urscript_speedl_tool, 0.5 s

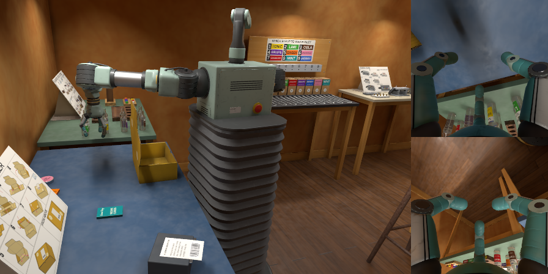R 50 524 1721, -6 99 13, -85 2 -53, 44, tips 0 -30 133, 26 15 132, -26 15 133. L -525 523 1397, 1 100 0, -88 1 -47, 79, tips 0 48 147, 41 -24 146, -41 -24 147. Base. Camera 660, 2 35 94, 100 -5 0

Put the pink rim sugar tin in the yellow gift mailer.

speedl(in_tool([0.000, 0.000, 0.000, 0.00, 0.00, 0.00]), a=5) # right
rq_move(177) # right
set_thumb([0.000, 0.000, 0.000]) # right
set_index([0.000, 0.000, 0.000]) # right
set_middle([0.000, 0.000, 0.000]) # right
speedl(in_tool([0.132, 0.192, -0.001, 0.00, 0.00, -0.12]), a=5) # left
rq_move(112) # left
set_thumb([0.000, 0.000, 0.000]) # left
set_index([0.000, 0.000, 0.000]) # left
set_middle([0.000, 0.000, 0.000]) # left
set_base([0.000, 0.000, 0.000])
